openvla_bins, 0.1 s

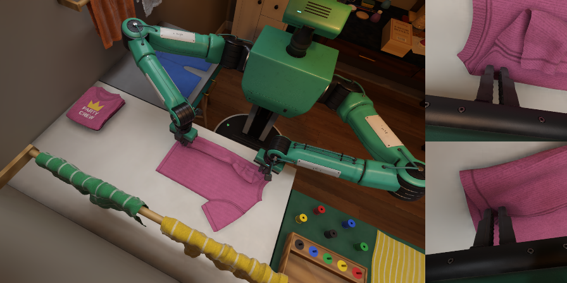R -128 4 983, -9 50 86, 86 47 -19, 8. L 218 126 951, -9 49 87, -86 -48 18, 8. Base. Camera 1664, 9 -49 -87

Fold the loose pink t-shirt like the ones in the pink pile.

128 128 128 128 128 128 21 127 124 124 128 128 128 70 128 128 128
